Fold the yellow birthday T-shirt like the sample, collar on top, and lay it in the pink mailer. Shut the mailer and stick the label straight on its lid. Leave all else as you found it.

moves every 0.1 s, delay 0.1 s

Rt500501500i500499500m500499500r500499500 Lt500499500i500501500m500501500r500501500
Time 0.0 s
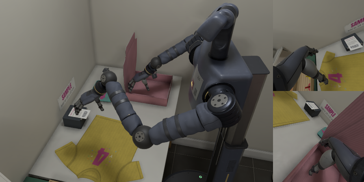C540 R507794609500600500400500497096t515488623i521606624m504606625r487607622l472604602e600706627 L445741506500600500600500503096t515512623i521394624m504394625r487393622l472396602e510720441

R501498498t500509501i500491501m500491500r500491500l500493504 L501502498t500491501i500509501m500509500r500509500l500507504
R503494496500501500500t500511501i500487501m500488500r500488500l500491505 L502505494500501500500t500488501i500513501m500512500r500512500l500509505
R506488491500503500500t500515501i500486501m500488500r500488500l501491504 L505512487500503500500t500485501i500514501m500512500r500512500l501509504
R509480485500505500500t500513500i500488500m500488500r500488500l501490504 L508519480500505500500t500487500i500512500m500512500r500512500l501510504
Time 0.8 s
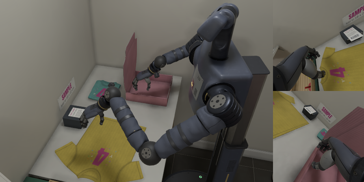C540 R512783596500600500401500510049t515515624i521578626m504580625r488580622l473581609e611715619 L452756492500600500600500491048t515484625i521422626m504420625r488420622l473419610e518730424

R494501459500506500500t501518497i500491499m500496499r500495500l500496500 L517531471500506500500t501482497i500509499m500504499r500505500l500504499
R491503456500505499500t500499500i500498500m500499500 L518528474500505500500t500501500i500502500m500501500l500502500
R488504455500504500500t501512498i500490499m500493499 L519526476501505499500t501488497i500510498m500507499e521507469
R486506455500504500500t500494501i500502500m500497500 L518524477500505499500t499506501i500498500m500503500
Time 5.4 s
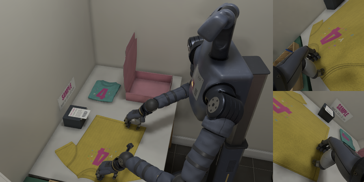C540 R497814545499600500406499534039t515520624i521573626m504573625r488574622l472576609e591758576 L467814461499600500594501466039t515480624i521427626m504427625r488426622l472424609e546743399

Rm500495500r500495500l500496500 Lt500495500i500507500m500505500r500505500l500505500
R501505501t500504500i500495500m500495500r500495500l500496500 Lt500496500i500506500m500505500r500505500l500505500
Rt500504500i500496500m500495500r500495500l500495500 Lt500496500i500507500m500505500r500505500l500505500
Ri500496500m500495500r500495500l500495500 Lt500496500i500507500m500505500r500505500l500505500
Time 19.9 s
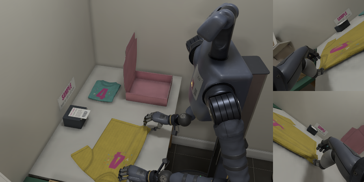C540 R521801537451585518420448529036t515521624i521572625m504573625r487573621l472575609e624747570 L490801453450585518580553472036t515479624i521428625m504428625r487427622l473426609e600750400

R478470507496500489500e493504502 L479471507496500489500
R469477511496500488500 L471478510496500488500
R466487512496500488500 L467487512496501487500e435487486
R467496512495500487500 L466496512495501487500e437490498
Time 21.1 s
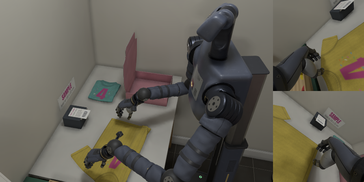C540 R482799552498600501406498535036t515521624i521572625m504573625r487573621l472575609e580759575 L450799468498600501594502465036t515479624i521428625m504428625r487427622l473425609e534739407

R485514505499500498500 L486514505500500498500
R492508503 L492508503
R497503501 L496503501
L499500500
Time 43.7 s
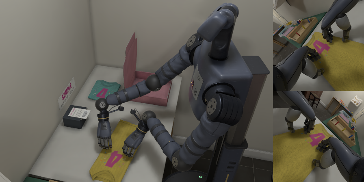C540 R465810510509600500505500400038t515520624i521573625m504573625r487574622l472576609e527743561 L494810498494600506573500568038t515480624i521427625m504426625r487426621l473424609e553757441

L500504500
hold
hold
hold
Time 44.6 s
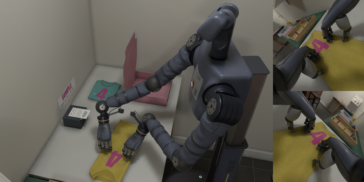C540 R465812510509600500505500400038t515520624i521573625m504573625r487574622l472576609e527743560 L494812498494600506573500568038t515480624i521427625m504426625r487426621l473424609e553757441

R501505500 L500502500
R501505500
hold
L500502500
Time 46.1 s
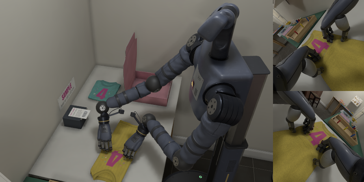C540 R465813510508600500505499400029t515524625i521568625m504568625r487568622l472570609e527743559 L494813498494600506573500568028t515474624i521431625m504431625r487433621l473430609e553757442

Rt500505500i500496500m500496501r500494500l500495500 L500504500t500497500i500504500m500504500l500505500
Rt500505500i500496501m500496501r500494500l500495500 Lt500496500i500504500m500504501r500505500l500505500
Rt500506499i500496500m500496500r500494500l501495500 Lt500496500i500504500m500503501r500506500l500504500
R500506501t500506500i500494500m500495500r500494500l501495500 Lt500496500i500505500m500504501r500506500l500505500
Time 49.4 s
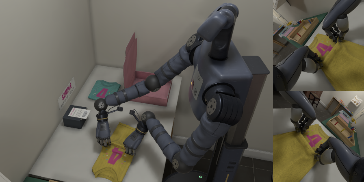C540 R464805507509600501505500400001t516537624i522553626m503553625r487548622l472549609e525742560 L493804495494600506573500568000t516460624i522446627m502450625r487453622l472451609e552757437

R494479489 L496481489
R494479489 L496481488e493497489
R495480488 L496481488e493496489
R495481487 L495482488e494497490
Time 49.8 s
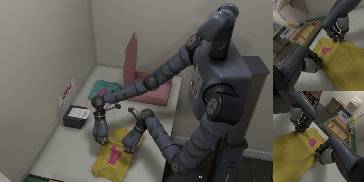C540 R461796503509600501505501400000t516538624i522553626m503554626r487548622l472549609e523740558 L491796490494600506573500568000t516460624i522446627m502450625r487453622l472451609e550756432

R495484487 L495484488e496497491
R495486489 L496487490e496498493
R496490492 L497491493e497498495
R498494495 L498495496
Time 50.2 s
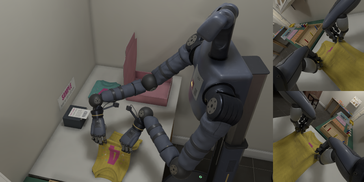C540 R460789497509600501505501400000t516538624i522553626m503554626r487548622l472549609e520738556 L489789485494600506573500568000t516460624i522446627m502450625r487453622l472451609e548755429

hold
L501499499
hold
L500500500
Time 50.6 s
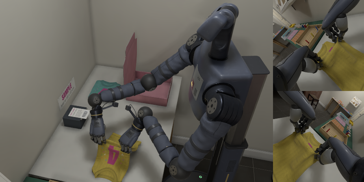C540 R459788497509600501505501400000t516538624i522553626m503554626r487548622l472549609e520738555 L488788484494600506573500568000t516460624i522446627m502450625r487453622l472451609e548754429

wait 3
L501500500
hold
R500499500 L500499499
R499497498 L500498498
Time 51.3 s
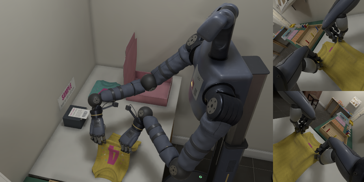C540 R459788496509600501505501400000t516538624i522553626m503554626r487548622l472549609e520738555 L488788484494600506573500568000t516460624i522446627m502450625r487453622l472451609e548754429

R498494496 L499494496
R497489492 L497490493
R496485489 L496486490
R496482488 L496482488
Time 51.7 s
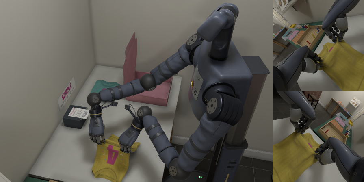C540 R458784493509600501505500400000t516538624i522553626m503554626r487548622l472549609e518736553 L487784481494600506573500568000t516460624i522446627m502450625r487453622l472451609e547754427

R495479488 L496479488
R495478489 L496479489
R496478490499500500500 L496479490500499500500e491494493
R497477491 L496477492e497499501
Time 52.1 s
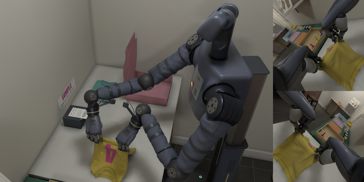C540 R456775488509600501505500400000t516538624i522553626m503554626r487548622l472549609e515732550 L485775476494600506573500568000t516460624i522446627m502450625r487453622l472451609e544752424

R497476492 L496476493500500500500e514511519
R497476493 L498476494e525516534
R498476494 L499476494500500500500e524513538
R498475495 L499476495e518508537
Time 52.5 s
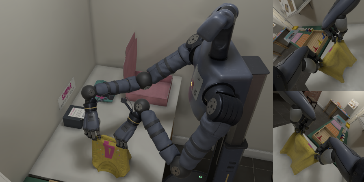C540 R455764485509600500505500400000t516538624i522553626m503554626r487548622l472549609e512728549 L484764474494600507573499568000t516460624i522446627m502450625r487453622l472451609e552756436

R498477496 L498478495e512505535
R498479497 L498480496e508502532
R499483498 L499483497e505500525
R500488499 L501488499e502499516
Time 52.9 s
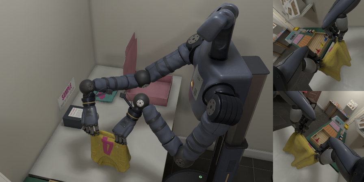C540 R454755484509600500505500400000t516538624i522553626m503554626r487548622l472549609e510725548 L483755472494600507573499568000t516460624i522446627m502450625r487453622l472451609e555757449

R500493499 L501493500e501499509
Le501499504
R500499500
hold
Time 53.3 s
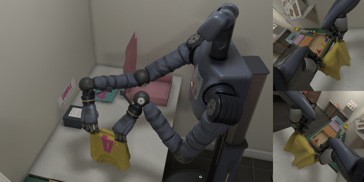C540 R454753483509600500505500400000t516538624i522553626m503554626r487548622l472549609e509725548 L483754472494600507573500568000t516460624i522446627m502450625r487453622l472451609e556757452

hold
hold
hold
hold
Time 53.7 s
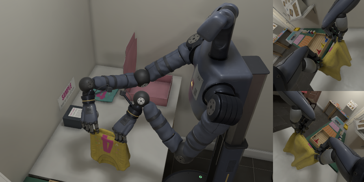C540 R454753484509600500505500400000t516538624i522553626m503554626r487548622l472549609e510725548 L483754472494600507573500568000t516460624i522446627m502450625r487453622l472451609e556757451

hold
hold
hold
hold
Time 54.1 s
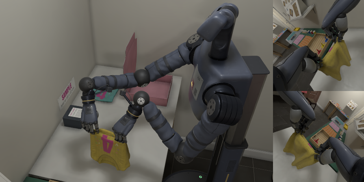C540 R454753484509600500505500400000t516538624i522553626m503554626r487548622l472549609e510725548 L483754472494600507573500568000t516460624i522446627m502450625r487453622l472451609e556757451

hold
hold
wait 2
R500498502499502501500 L500498500500501500500
R501496504499503501500 L500496500499503501500
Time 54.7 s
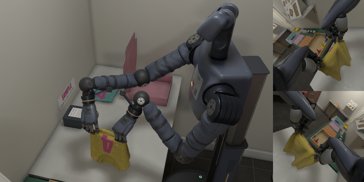C540 R454753484509600500505500400000t516538624i522553626m503554626r487548622l472549609e510725548 L483754472494600507573500568000t516460624i522446627m502450625r487453622l472451609e556757451

R503493508498506500500 L500493502498505502500e496500492
R504490511497508500500e505508520 L500490503498508503500e493499488
R504489515496510501500e506507529 L499488503498510503500e490499484
R504488516495512501500e507506532 L498488505498511504500e488497482
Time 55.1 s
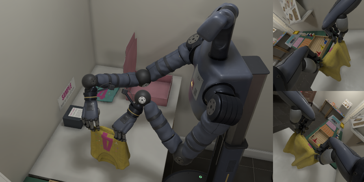C540 R455750487508600496495496400000t516538624i522553626m503554626r487548622l472549609e512728557 L483750472491599505579504561000t516460624i522446627m502451624r487453622l472451609e553757447

R504488517495512500500e508505531 L497488505498511504500e490497485
R503489517495512500500e509506525 L497489505497511504500e492498489
R501489516495512500500e511508520 L496489506497511504500e491497487
R501490516495512501500 L495490506498511504500e492497487
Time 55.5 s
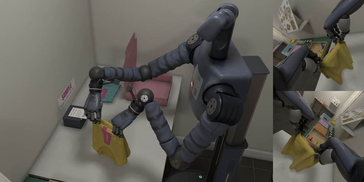C540 R457745494505599487477488403000t516538624i522553626m503554626r487548622l472549609e516731568 L481745475486599503588511547000t517460624i522446627m502451624r487453622l472451609e548755441

R499491516495512502500 L494491505498511505500t504461477
R499492517494512502500 L493492506498511506500
R498493517494511502500 L491492507499511507500
R497493516494511503500 L488492507499510507500
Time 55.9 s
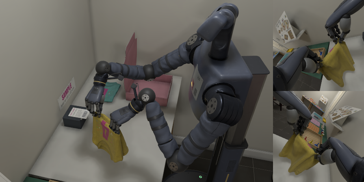C540 R456741501499598478460479411000t515538624i522553626m503554626r487548622l472549609e522735575 L478741478478598503593520531000t517459624i522446627m502451624r487453622l472451609e547754436

R495493516494511503500 L486493507499510506500
R495494516495511503500i496473487 L485494508499510506500
R495496515495510503500 L485495507499509506500
R495496512495509502500 L487496506499508505500e491494485
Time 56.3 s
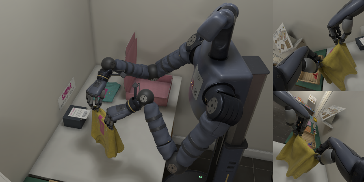C540 R454738508490595471447470421000t515538624i522553626m503554626r487548622l472549609e528739580 L471738481470595505594529516000t517459624i522446627m502451624r487453622l472451609e544753433

R496497509497507501500t506541477 L490497504499505504500e489493483
R498499505499504501500 L493499502500503503500e492494487
hold
hold
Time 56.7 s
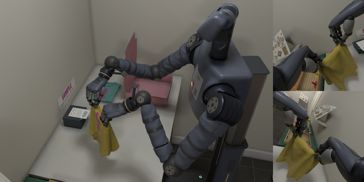C540 R452737511486594468441466427000t515538624i522553626m503554626r487548622l472549609e530740581 L467737483465594506594534509000t517459624i522446627m502451624r487453622l472451609e541751428

R500500500
hold
hold
hold
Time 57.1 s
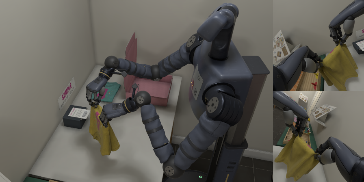C540 R452737511486594468441466427000t515538624i522553626m503554626r487548622l472549609e530740581 L467737483465593507594534509000t517459624i522446627m502451624r487453622l472451609e541751428

hold
B494500500
B482500500
B470500500
B459500500
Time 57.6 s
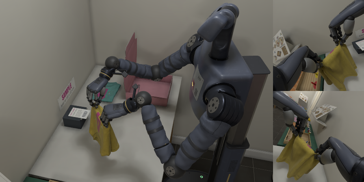C540 R456738511487594468441466427000t515538624i522553626m503554626r487548622l472549609e537740581 L471738483466594507594534509000t517459624i522446627m502451624r487453622l472451609e548751428

B450500500
B442500500
B438500500
B436500500
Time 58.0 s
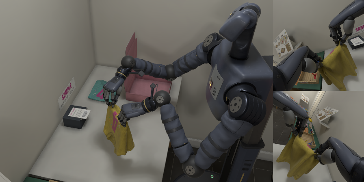C540 R480737512486594468441466427000t515538624i522553626m503554626r487548622l472549609e562740582 L495738484465594507594534509000t517459624i522446627m502451624r487453622l472451609e572751429

B437500500
B440500500
B445500500
B452500500
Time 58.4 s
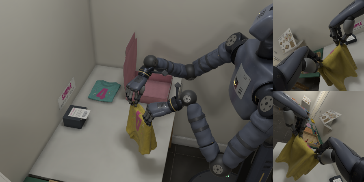C540 R508737513486594468441466427000t515538624i522553626m503554626r487548622l472549609e588740582 L522737485465593507593534509000t517459624i522446627m502451624r487453622l472451609e599751430

B462500500
B474500500
B487500500
B496500498
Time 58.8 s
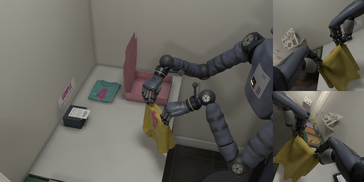C540 R523737513485594468441466427000t515538624i522553626m503554626r487548622l472549609e600740583 L538737485465593507593535509000t517459624i522446627m502451624r487453622l472451609e611751430

B500500492
B501500483
B501500474
R502498502 B500500465
